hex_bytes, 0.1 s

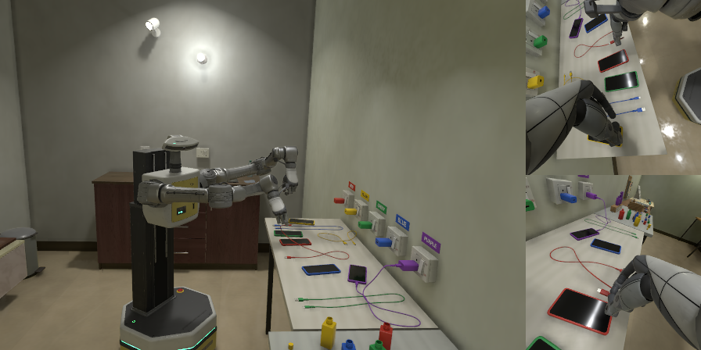R 142 589 1704, 32 94 8, 10 5 -99, 0, tips 19 45 122, 20 59 123, 7 49 68, -11 47 60. L 148 491 1992, -22 88 41, -38 -47 80, 0, tips 18 -39 122, 19 -64 124, 7 -47 80, -11 -44 71. Base. Camera 690, 1 19 98, 100 -4 0

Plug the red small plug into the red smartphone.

7FC8037FC800800800FFF8008008008008008008008008008008008008068007FC800800800FE380080080080080080080080080080080080074F92D776
